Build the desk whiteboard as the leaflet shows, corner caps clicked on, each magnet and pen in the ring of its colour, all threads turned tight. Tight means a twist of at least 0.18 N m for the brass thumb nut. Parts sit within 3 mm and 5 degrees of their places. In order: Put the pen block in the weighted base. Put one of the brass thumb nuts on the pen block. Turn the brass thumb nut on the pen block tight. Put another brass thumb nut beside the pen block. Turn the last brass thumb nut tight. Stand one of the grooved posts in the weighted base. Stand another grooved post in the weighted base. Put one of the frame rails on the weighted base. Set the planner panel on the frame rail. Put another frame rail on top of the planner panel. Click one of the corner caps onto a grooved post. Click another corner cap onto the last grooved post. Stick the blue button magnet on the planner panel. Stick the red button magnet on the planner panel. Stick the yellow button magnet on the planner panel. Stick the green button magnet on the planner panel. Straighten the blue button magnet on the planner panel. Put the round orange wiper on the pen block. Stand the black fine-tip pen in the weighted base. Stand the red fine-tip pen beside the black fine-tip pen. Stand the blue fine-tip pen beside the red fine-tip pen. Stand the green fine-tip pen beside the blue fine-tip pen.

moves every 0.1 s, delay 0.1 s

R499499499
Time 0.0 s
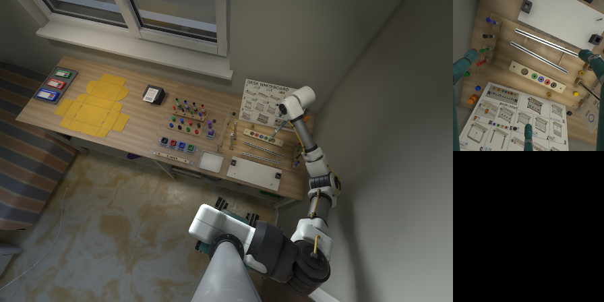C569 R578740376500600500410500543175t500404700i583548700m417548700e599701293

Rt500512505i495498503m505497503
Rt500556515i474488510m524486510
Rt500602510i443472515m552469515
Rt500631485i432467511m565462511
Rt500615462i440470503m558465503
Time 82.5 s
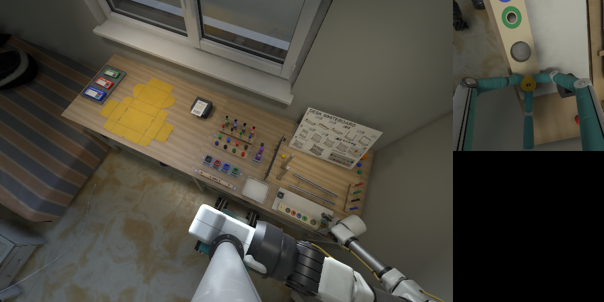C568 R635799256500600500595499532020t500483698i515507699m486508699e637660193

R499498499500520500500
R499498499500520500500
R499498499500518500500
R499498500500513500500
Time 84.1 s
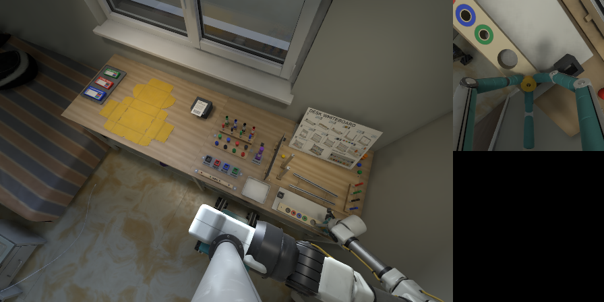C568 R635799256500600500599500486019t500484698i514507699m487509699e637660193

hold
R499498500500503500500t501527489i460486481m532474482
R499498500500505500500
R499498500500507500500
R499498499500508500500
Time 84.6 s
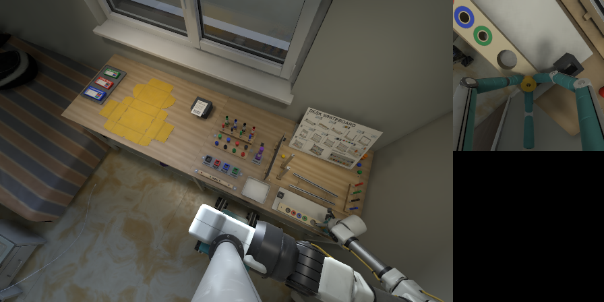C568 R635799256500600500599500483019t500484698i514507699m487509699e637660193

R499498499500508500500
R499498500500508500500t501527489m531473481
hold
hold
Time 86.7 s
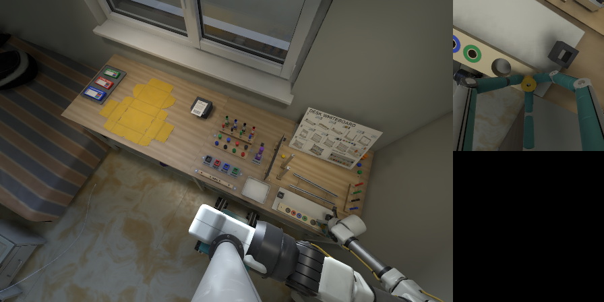C568 R635799256500600500587500451019t500484698i514507699m487509699e637660193

R499498499501510500500
hold
R499498500500504500500t501527489i458489480m530469481
Rt501527489i457490480m529469481
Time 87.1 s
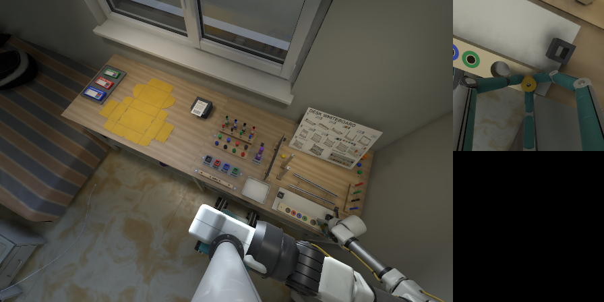C568 R635799256500600501582500443019t500484698i514507699m487509699e637659193

Rt501527489
Rt501527489
Rt501520493i467492487m523476487
Rt500507498i488497497m508492497
Rt500499500i501500500m499500500
Rt500499500i501501500m499500500
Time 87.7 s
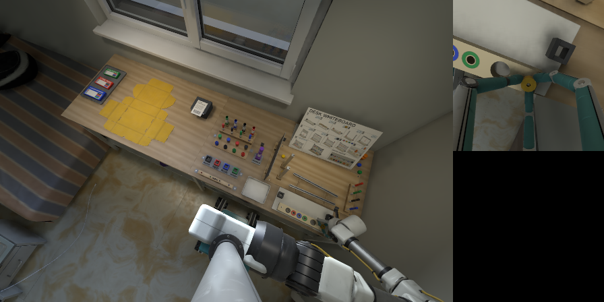C568 R635799256500600500582500443020t500484698i515507699m487509699e637660193

Rt500499500i501502500m498500500
Rt500499500i501502500m498500500
Rt500496500i504503500m495502500
Rt500494501i504503500m495502500
Ri503503500
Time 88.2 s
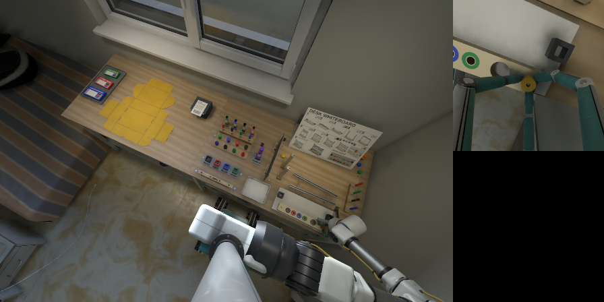C568 R635799256500600501582500442027t500480698i518509699m483511699e637659193

Rt500498501m498500500
hold
hold
R498489499
R498480500500499500500
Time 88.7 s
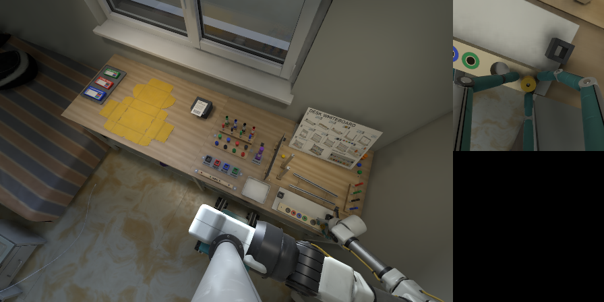C568 R635799256500600501582500442035t500476700i521511699m479512700e637659193

R499477504500494500500
R499481510500487500500
R500487520500476501500
R500491528500466501500
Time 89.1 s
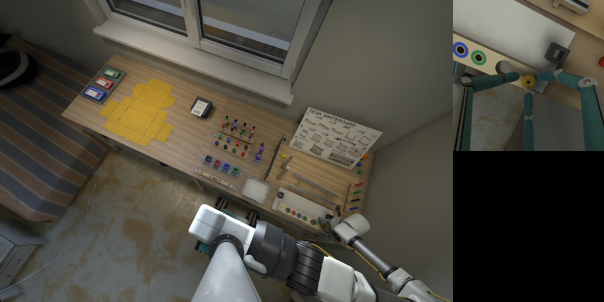C568 R635793258500600501587500450035t500476700i521511699m479512700e637654193

R500494534501459501500
R501495537501456501500
R501495538502455501500e499531510
R501495538502454501500e499531512
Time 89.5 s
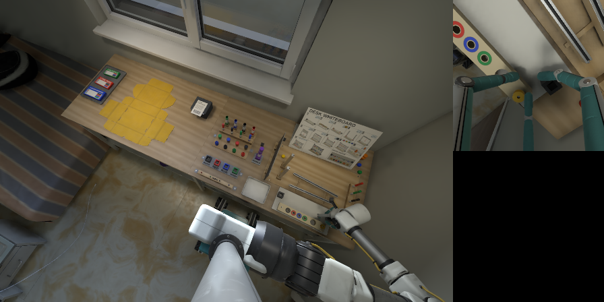C568 R635791271498600501600502501035t500476700i521512699m479512700e637665195

R502493537502453501500
R502493535502452500500
R503490534502452500500
R503488533503452500500
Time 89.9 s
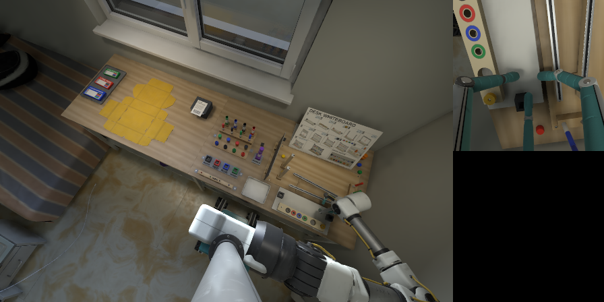C568 R636789282496600502588502548035t500476700i521512699m479512700e636673198

R504484531503451500500
R505479528503451500500
R507470523503452500500
R508460518504453500500
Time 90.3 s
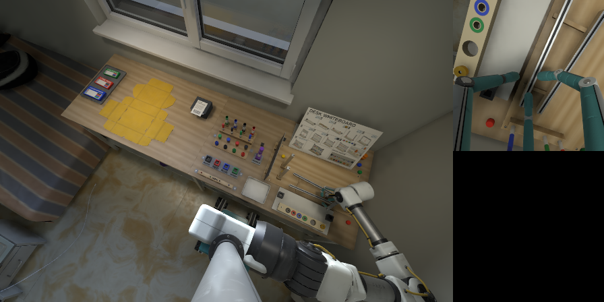C568 R638784293494600503547500588035t500476700i521512699m479512700e637679204

R507446511504453500500
R503435505504453500500
R494432503504454500500
R483439505504455500500
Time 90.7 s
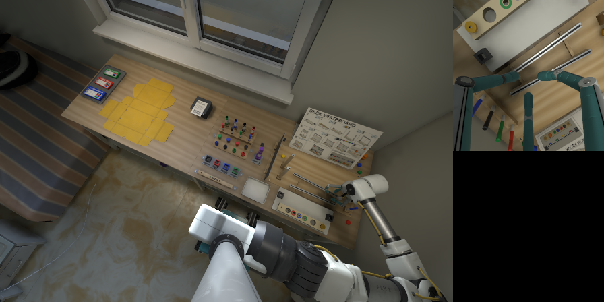C568 R640765296493600504494496600035t500476700i521512699m479512700e638672205

R472453512504455500500
R465466519504455500500
R460479526505454500500
R458488531505453500500
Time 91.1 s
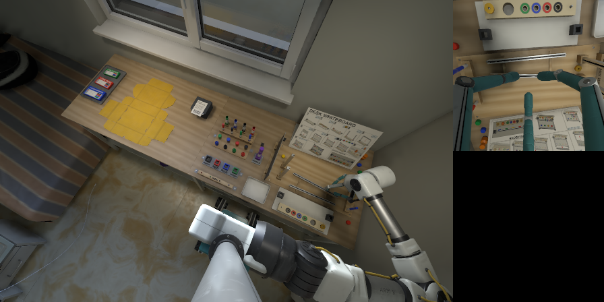C568 R630749302490599505439490578035t500476700i521512699m479512700e640670208

R456496534506453500500
R455501536506453499500
R454507537506453499500
R453512538506453499500
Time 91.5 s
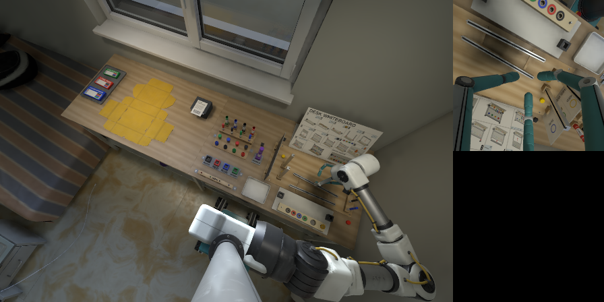C568 R617749313488599505409487539035t500476700i521512699m479512700e639679217

R453519540507452499500e490529543
R453527540507452499500
R456537538507455499500
R459545534507461499500
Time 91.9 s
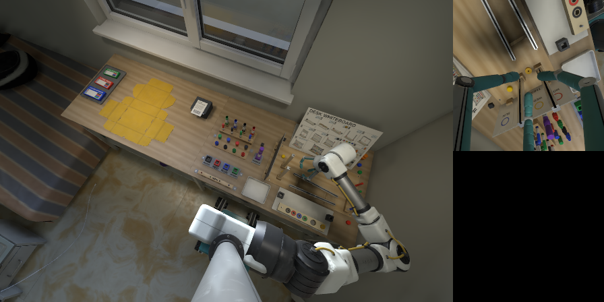C568 R602756326486599505402487483035t500476700i521512699m479512700e636690232

R468549527506470499500
R477549519505479499500
R486547510503488499500
R492545505502493500500
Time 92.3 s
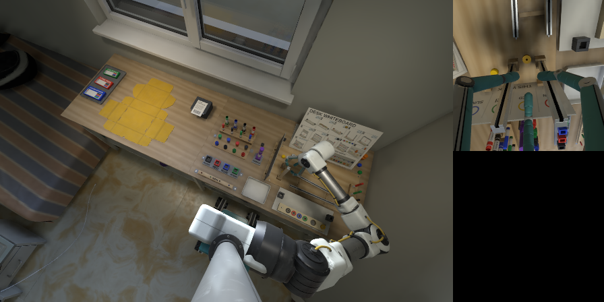C569 R592773335485599506414490450035t500476700i521512699m479512700e630700243

R496540501501497500500
R498536500
R499534499
R500532500
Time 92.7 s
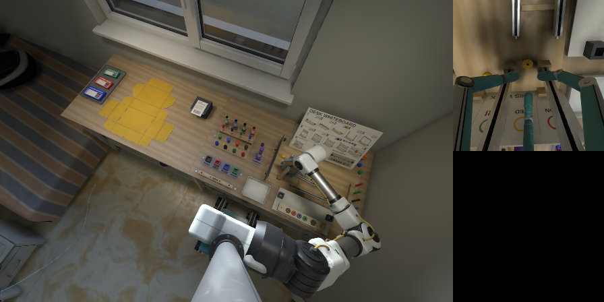C569 R590789336484599506416490446035t500476700i521512699m479512700e626706244

R499529499
R498525499
R499517499
R499511500
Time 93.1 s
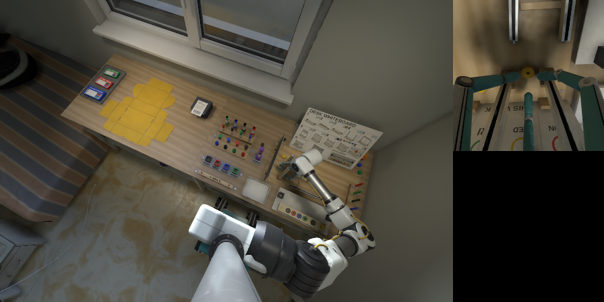C569 R590797336484599506416490446035t500476700i521512699m479512700e624709244

R499505500
R499503500
R499501500
hold
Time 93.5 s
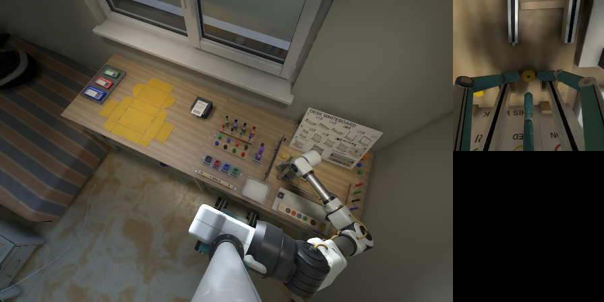C569 R591800336485599506416490447035t500476700i521512699m479512700e623710244

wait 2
R499501499
R499504499
R499508499
R499511499
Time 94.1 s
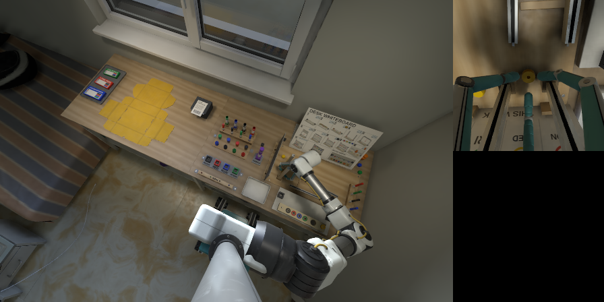C569 R591801336485599506416490447035t500476700i521512699m479512700e622710244

R498513500
R497514500
R497511500
R498508500
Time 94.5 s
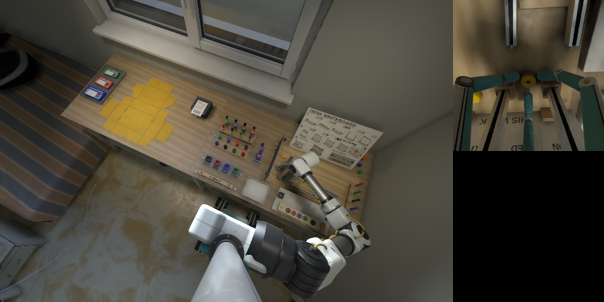C569 R590806336485599506416490447035t500476700i521512699m479512700e621712245

hold
hold
hold
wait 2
Rt500505500i496498500m504497500
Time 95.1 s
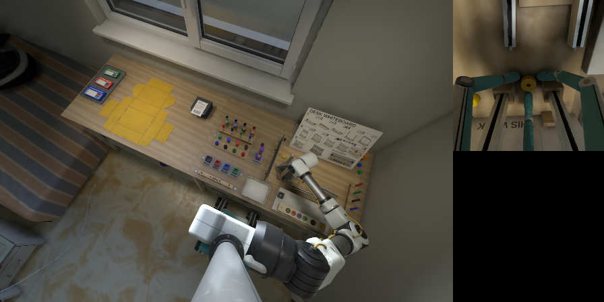C568 R590807336485599507416491447035t500476699i521512699m479512700e620713245

hold
Rt500505500i496498500m505498500
Rt500505500i496498500m505498500
Rt500505500i496498500m505498500
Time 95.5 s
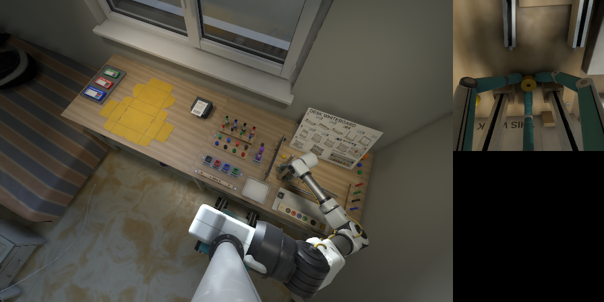C569 R590807336485599506416491447024t500482700i516509699m484510700e620713245

Rt500501500i496498500m500499500
Rt500508497i489494496m511493496
Rt500517494i478487491m523486490
Rt500521492i475485488m528484487
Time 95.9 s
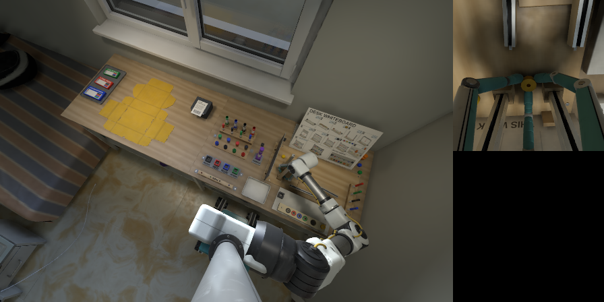C569 R590807336485599506416490447021t500484699i514508699m485509700e620713245

Rt500516494i480488491m522487490
R499494500i479488491
R499485500m521487491
R499475500
